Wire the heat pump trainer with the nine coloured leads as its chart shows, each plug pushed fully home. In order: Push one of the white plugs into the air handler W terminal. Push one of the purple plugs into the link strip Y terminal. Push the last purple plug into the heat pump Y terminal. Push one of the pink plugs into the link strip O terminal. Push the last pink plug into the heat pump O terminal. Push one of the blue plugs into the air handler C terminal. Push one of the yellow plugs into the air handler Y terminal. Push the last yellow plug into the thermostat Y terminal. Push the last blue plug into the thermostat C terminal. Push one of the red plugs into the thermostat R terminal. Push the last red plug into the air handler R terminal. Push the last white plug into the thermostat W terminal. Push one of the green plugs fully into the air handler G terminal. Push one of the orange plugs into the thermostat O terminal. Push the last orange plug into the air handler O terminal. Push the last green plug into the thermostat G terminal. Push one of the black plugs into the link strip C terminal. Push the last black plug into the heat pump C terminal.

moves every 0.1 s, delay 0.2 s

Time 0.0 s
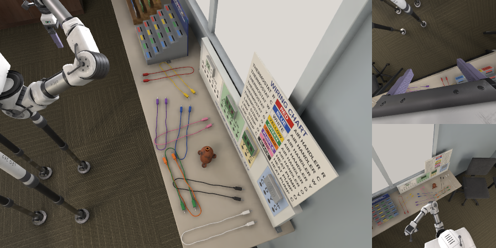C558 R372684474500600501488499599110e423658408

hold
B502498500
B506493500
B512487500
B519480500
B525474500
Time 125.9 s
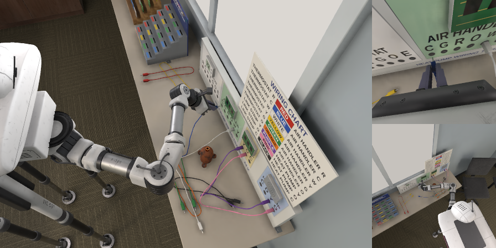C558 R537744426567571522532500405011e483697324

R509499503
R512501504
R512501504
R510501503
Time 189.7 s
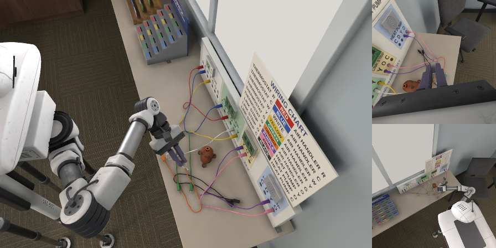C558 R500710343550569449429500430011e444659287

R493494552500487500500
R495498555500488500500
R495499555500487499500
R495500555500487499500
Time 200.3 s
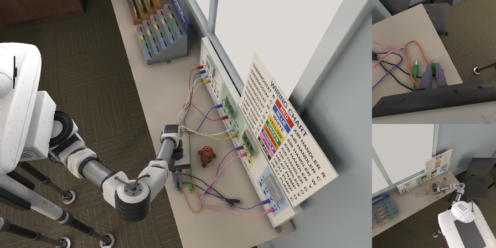C558 R496762337509572431401500488011e467679300

hold
R500495501
R500487502500499500500
R498477507500496500500
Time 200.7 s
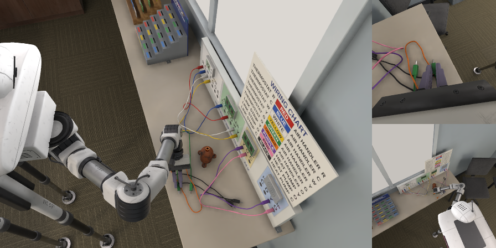C558 R496762337509572431401500488011e467679300

R495470513500493500500
R493465521499489500500
R492463527498485500500
R490466531498483500500
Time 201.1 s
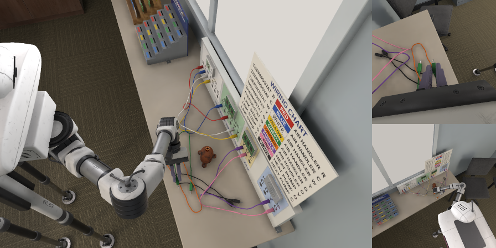C558 R494751341514572432402500480011e466673301

R490470533499483500500e504485516
R490475534499483500500
R490477533498483499500
R490478534498482499500
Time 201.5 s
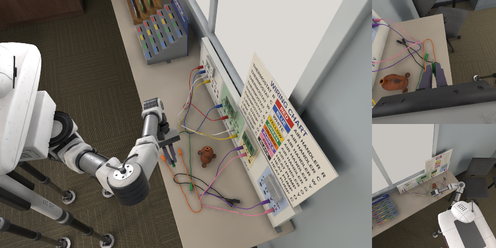C558 R490736355532571437411500455011e466664307

R491479535499482500500
R494483537499482499500
R497486538499482499500
R502490540499482499500
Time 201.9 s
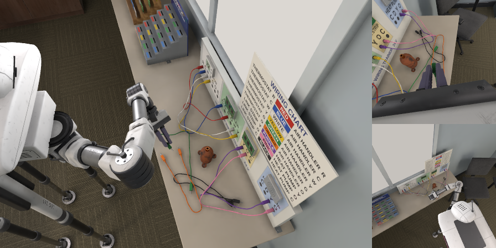C558 R486727371549569446426500433011e469658317

R505493542500482499500
R507495543500482499500
R509496541500482499500
R516499535500481499500
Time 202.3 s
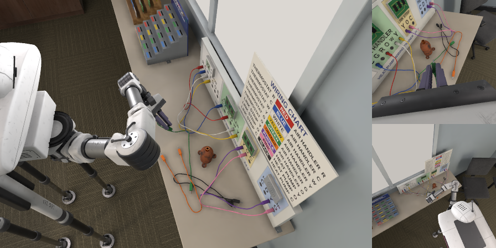C558 R487723389563567461447500415011e472655328

R523503528500481499500e508516497
R531508521500482498500e511528486
R538512515500482498500e506526479
R541513513500481498500e504530473
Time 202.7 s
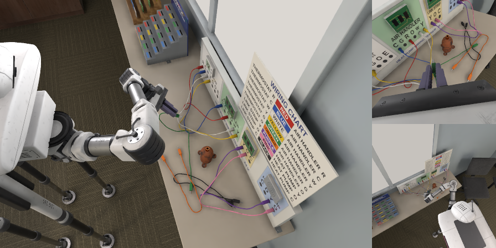C558 R495723403572566479472500404011e475657333

R541513512500481499500e501528472
R541513511501481499500
R541513511501482498500
R540514511501482498500
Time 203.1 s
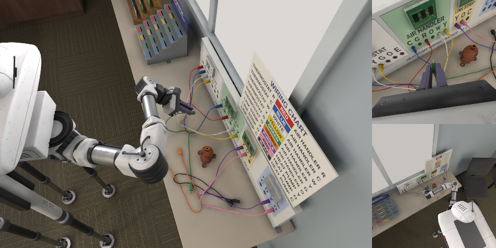C558 R512729409576564499500499400011e478670324

R539516510501483499500
R535519509501486499500e500516491
R530522508501490499500e503516498
R522521506501494499500e504515501
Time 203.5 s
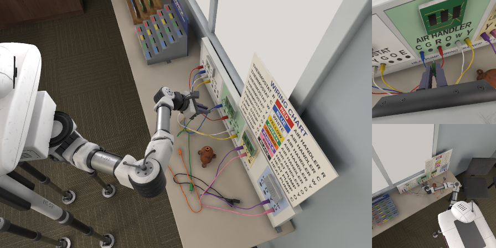C558 R529735414575563519525500403011e476677316

R516517504
R510509502
R506504501
R503501500
